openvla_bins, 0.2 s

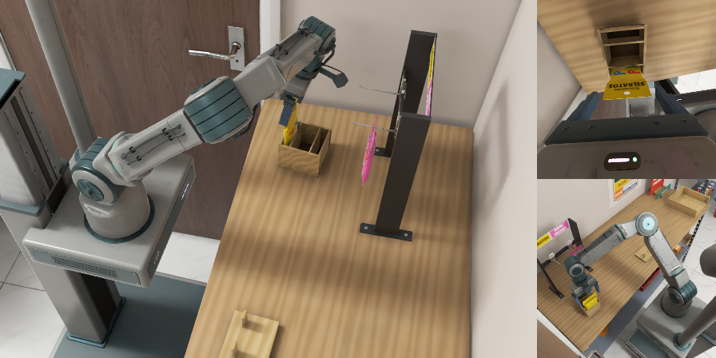R 57 -179 1508, -19 55 81, -35 73 -58, 103. Base. Camera 1256, 0 -62 -78

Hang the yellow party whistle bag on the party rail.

126 134 137 128 128 128 220 128 128 128
